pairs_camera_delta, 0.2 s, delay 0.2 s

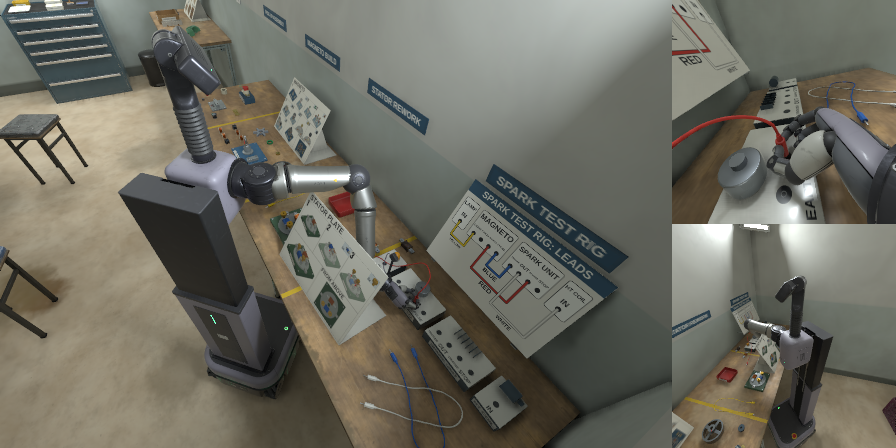R 271 250 1044, 86 24 45, 15 72 -68, 2, tips 15 28 90, 16 48 91, 5 37 53, -9 36 47. Base. Camera 986, 3 -68 -73

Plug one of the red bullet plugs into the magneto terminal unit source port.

position x=+0 y=+0 z=+0 rotation rx=+0.0 ry=+0.0 rz=+0.0 grip=+3 thumb thumb_x=+0 thumb_y=-3 thumb_z=+0 index index_x=+0 index_y=+2 index_z=+0 middle middle_x=+0 middle_y=+0 middle_z=+0 ring ring_x=+0 ring_y=+0 ring_z=+0 | base forward=+0 left=+0 turn_left=+0.0
